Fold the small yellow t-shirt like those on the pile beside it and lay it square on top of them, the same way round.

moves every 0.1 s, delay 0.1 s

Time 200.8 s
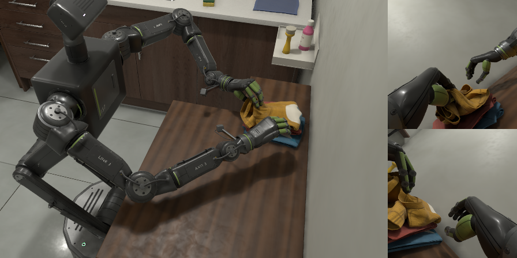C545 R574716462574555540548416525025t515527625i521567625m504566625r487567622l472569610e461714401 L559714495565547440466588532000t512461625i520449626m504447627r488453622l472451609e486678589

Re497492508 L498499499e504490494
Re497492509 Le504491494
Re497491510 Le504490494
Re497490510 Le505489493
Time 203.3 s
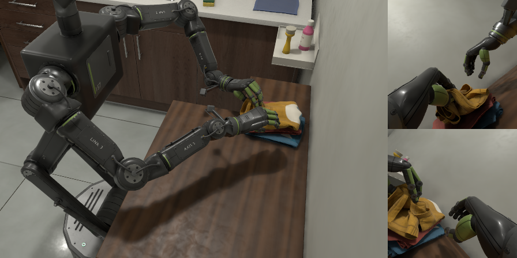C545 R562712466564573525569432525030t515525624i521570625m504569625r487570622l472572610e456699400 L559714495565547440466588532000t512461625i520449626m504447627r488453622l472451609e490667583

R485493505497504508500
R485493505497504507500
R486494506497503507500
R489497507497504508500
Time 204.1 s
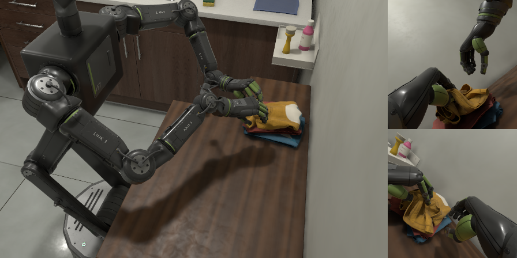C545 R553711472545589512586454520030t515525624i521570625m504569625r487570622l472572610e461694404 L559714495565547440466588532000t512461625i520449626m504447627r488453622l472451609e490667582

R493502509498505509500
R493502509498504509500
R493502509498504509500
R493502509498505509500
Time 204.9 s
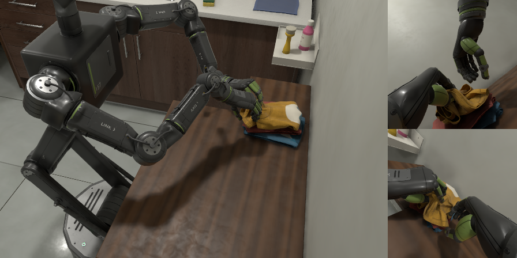C545 R547715480519598502598481509030t515525624i521570625m504569625r487570622l472572610e468689417 L559714495565547440466588532000t512461625i520449626m504447627r488453622l472451609e490667582

R498499501500501501500
hold
hold
hold
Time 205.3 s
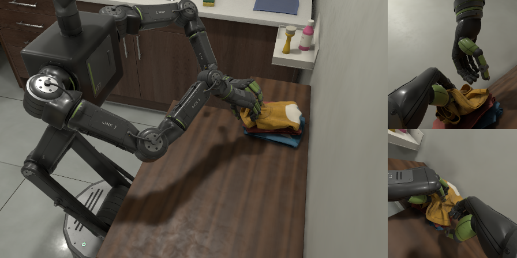C545 R547715481518598502598482508030t515525624i521570625m504569625r487570622l472572610e468689418 L559714495565547440466588532000t512461625i520449626m504447627r488453622l472451609e490667582

hold
R499499500
R500499499
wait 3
R499505501e501498501
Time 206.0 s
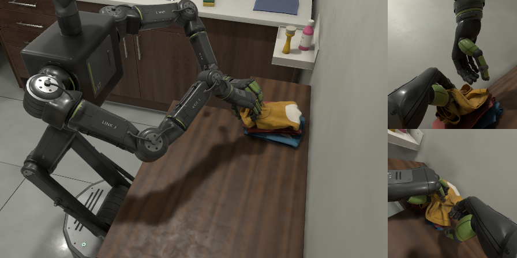C545 R547715481518598502598482508030t515525624i521570625m504569625r487570622l472572610e468689418 L559714495565547440466588532000t512461625i520449626m504447627r488453622l472451609e490667582

R500511502e502496500
R501513502e502495499
R500512501e501498501
R499508500
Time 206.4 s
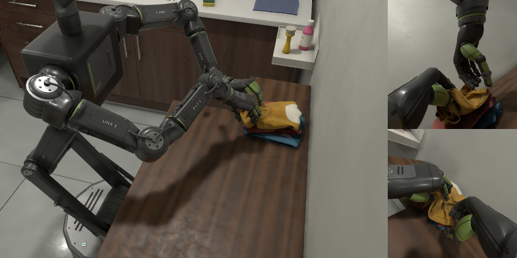C545 R548720482518598502598482508030t515525624i521570625m504569625r487570622l472572610e469688418 L559714495565547440466588532000t512461625i520449626m504447627r488453622l472451609e490667582

R499505499500500500500
R499504499
R499504500
R498504500
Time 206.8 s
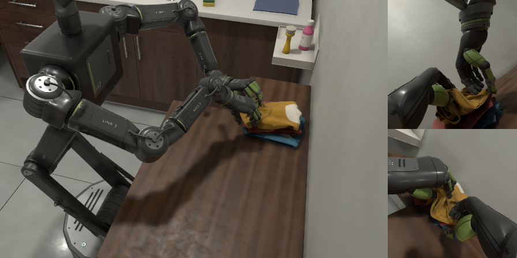C545 R548723482518598501598482508030t515525624i521570625m504569625r487570622l472572610e468689418 L559714495565547440466588532000t512461625i520449626m504447627r488453622l472451609e490667582

R498503499
hold
R499500499
hold
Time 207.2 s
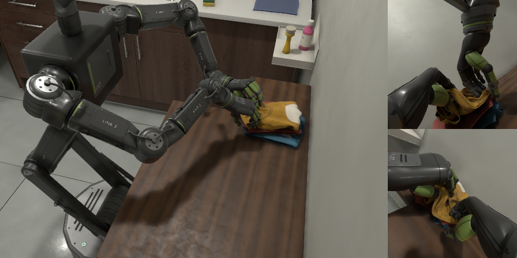C545 R548724482518598501598482508030t515525624i521570625m504569625r487570622l472572610e468689418 L559714495565547440466588532000t512461625i520449626m504447627r488453622l472451609e490667582

hold
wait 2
R498500499500500499500
R497500499500500498500
R498500499
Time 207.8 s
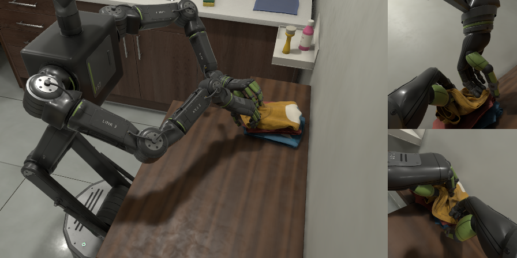C545 R548725482519598501598481508030t515525624i521570625m504569625r487570622l472572610e467690418 L559714495565547440466588532000t512461625i520449626m504447627r488453622l472451609e490667582

Ri499499500
hold
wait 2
R497499499t500505500i500495500m500495500r500495500l500495500
R496499499500500499500 L497499499
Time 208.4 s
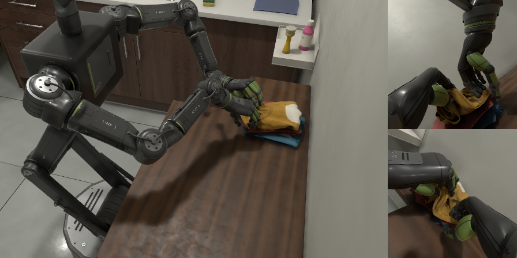C545 R548725482519598501598480508030t515525624i520570625m504569625r487569622l472572610e467690417 L559714495565547440466588532000t512461625i520449626m504447627r488453622l472451609e490667582

R496500499t500505500m500495500r500495500l500495500
R496500499500500499500t500505500i500494500m500495500r500495500l500494500 L497499500
R496499499500500499500t500504500m500495500r500495500l500494500 L497499500
R496499499500500499500t500505500i500493500m500495500r500495500l500494500 L497500499
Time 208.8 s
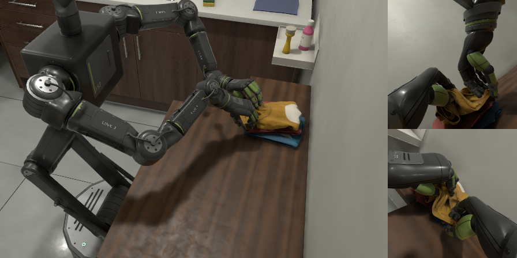C545 R547725482521598501597479508018t515531625i521565626m504563626r487562622l472564610e467691416 L558714495565547440466588532000t512461625i520449626m504447627r488453622l472451609e489667583

R495500499500500499500t500505500i500493500m500494500r500494500l500494500 L497500499
R495500499501500499500t500505500i500492499m500494500r500494500l500494500 L497499499
R496500499t500505500i500491499m500494500r500494500l500494500 L497499500
R496500499500500499500t500505500i500491499m500494500r500494500l500494499 L497500500
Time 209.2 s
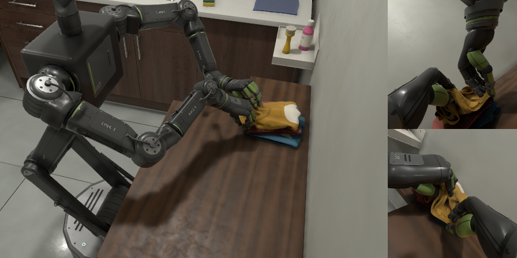C545 R545725482523597502597477508006t515537625i521560626m504557626r487555622l472556610e466692415 L558714495565547440466588532000t512461625i520449626m504447627r488453622l472451609e489667583

R496500499t500505500i500492499m500494499r500494500l501494499 L497500499
R496501499500500499500t500506500i500491498m500493499r500494500l501495500 L497499499
R496501499t500507500i500496499m500493499
Rt500508499
